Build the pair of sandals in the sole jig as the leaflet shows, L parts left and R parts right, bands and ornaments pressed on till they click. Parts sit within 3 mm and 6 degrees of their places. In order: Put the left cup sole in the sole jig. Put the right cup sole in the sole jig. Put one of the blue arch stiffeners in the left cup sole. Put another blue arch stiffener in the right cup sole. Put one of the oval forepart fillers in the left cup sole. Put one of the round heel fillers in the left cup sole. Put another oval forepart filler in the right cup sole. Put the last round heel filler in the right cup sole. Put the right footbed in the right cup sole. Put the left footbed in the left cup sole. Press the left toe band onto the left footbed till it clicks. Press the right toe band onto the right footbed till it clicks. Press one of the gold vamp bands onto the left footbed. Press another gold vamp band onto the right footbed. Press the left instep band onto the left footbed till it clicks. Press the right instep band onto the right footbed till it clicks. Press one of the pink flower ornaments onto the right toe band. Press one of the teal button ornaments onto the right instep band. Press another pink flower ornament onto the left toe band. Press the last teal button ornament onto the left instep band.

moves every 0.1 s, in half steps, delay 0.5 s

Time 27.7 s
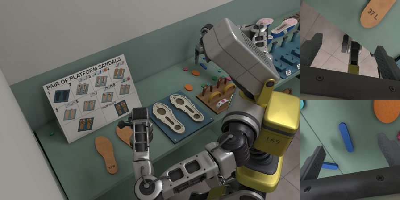C544 R577756595500600500410500456091e631683551 L485744423500600500549500587090e494698352

R501538498500500500460e488498505
R500542500500502500460e485502506
R500536500500502500476
R500520500500500500500
hold
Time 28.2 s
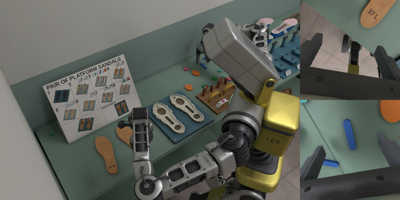C544 R577757595500600500411500454079e631683551 L485743423500600500549500587090e494698352

hold
hold
R498500499500500500484
hold
R500500500
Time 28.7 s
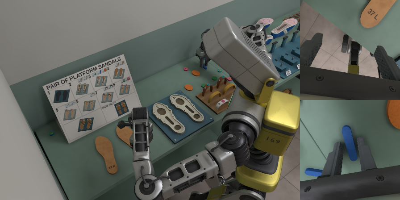C544 R577765595500600500411500454026e628683551 L485744423500600500549500587090e494698352

hold
R502492501500500500496
R502474501
R493462484
R477458455
R461466426500498500500
R453478405498496499500
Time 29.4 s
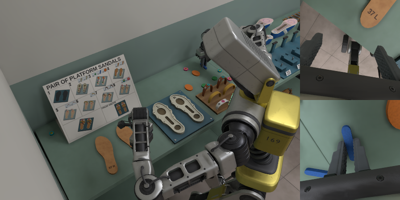C544 R577764595500600500411500454013e629683551 L485744423500600500549500587090e494698352

R445488394498496499500
R444494388500496500500
R444496388
R444498388497496501500e460488510 Le499500502
R443498390e446482511
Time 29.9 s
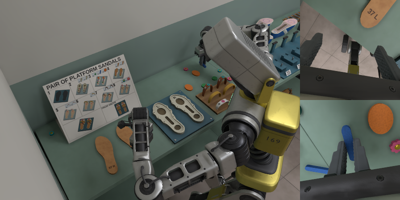C544 R571755584500600500411500453013e633682550 L485744423500600500549500587090e494698352

R443496390500498500500
R445496389500496500500
R444496388
R443496390497498501500
R443496390498496499500e399482492
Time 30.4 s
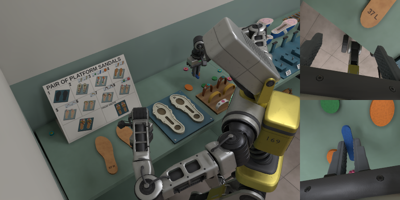C544 R556754554500600500413500450013e624680552 L485744423500600500549500587090e494698352

R444496388500496500500e391482482
R444496388e389488472
R443496390499496502500e389494461
R444498391e394494452
R445498394499496502500
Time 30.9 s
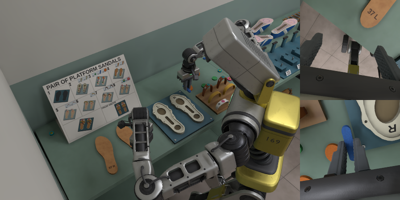C544 R541753524500600500415500448013e600676553 L485744423500600500549500587090e494698352

R450500401
R461506423
R474516449500498500500
R485518473
R494510490
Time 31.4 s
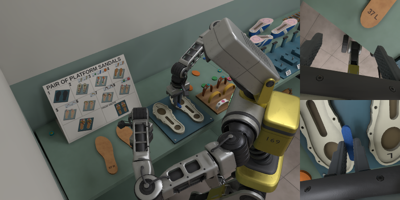C544 R525752494500600500416500445013e570674541 L485744423500600500549500587090e494698352

hold
hold
hold
hold
hold
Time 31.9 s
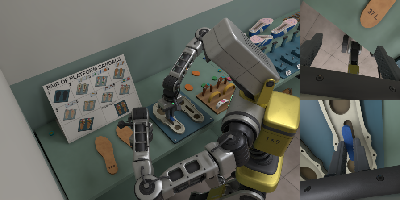C544 R517755479500600500417501444013e559677533 L485744423500600500549500587090e494698352

R501500503
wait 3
R499510497498500499500
R499520497
R500520500
R500516500
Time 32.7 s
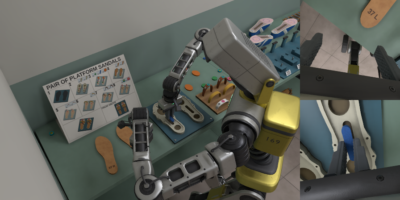C544 R517755479500600500417500444013e559677533 L485744423500600500549500587090e494698352

R500512500
R500510500
R500506500
hold
hold
R500504500
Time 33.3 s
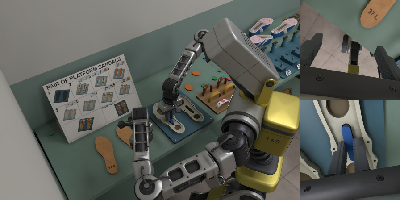C544 R517759479501600500417500444013e559679533 L485744423500600500549500587090e494698352

hold
R500500500
hold
R500502500
R500504500
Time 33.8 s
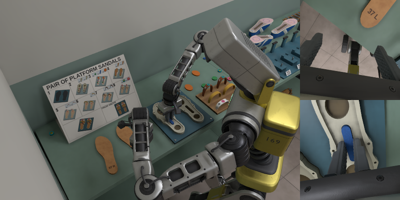C544 R517760479500600500417500444013e558680533 L485744423500600500549500587090e494698352

hold
R500504500500498500500
hold
hold
R500500500500500500500
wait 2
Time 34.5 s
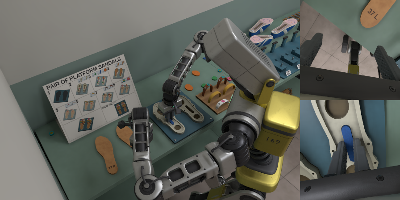C544 R517760479500600500418500443013e558680533 L485744423500600500549500587090e494698352

hold
R500500500500500500510
R500500500500500500506
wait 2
R500494500
R500478500
R506468515500502500500
R524476548500506500500
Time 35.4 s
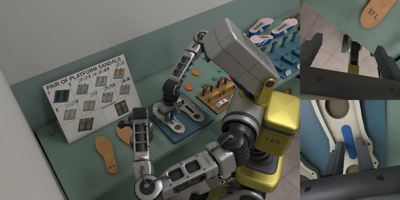C544 R517760479500600500418500443019e558680533 L485744423500600500549500587090e494698352

R541490583500510500500
R551498605500514500500
R556500612500514500500
R560502614498514499500e615498553
R559502616500514500500e615498539
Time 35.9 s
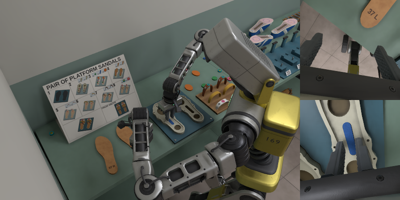C544 R518755481500600500417500444019e563677536 L485744423500600500549500587090e494698352

R558502617501514498500e614504530
R559502616501514498500e611510519
R558502617501516498500e604510510
R559504616501516498500e593514502
R557502615502514501500e585510495
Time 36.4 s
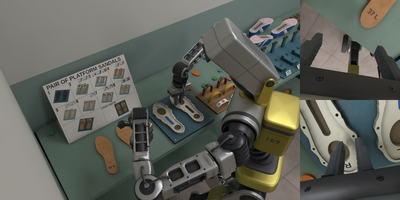C544 R533755510500600499411499455019e592676551 L485743423500600500549500587090e494698352

R557502615502514501500
R559500616501514498500
R559502616501514498500
R557502615500514500500
R558502617500514500500
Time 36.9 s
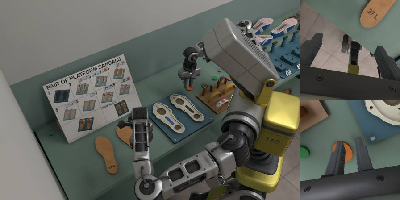C544 R549755541500600499405500468019e619679553 L485744423500600500549500587090e494698352

R556502616503514499500
R557502615503516499500
R557500615500516500500
R556502612500514500500
R551502605503512499500e457496511
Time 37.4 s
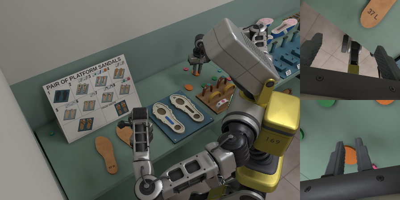C544 R565756572500600499402499480019e632683550 L485744423500600500549500587090e494698352

R543500591503510499500e449498513
R533500569503508499500e451502509
R518502545e462506506
R507500520e480504503
Re493500501
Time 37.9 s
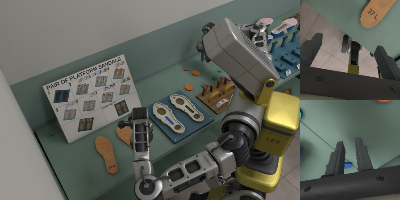C544 R581756603500600499400499494019e627683552 L485744423500600500549500587090e494698352

R500500500500502500500
hold
hold
hold
hold
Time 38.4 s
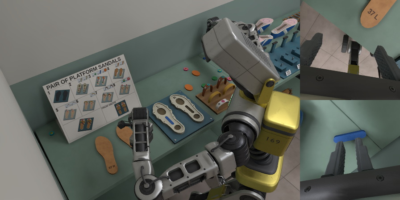C544 R587756616500600500400500499019e619683553 L485744423500600500549500587090e494698352

R498502499
hold
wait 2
R500508500500500500540
R503518499501500498540
R503526499501500498540
